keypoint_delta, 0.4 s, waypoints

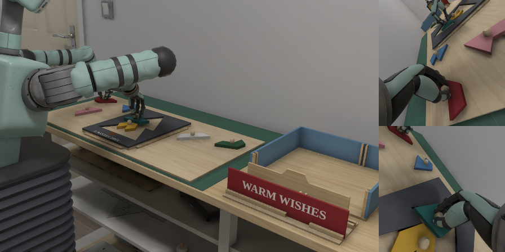R -196 557 1615, -1 100 -1, 50 1 87, 9, tips 13 26 104, 21 46 105, 5 49 105. L -382 573 1918, 0 100 0, -90 0 44, 13, tips 13 -27 105, 20 -52 105, 5 -52 105. Base. Camera 1409, 1 35 94, 100 -2 0

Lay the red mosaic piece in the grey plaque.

R500505499503501508495500493t500508498i499497499m500495498 L500499500511500495488500506t500494499i500503500m500503500 B500500500
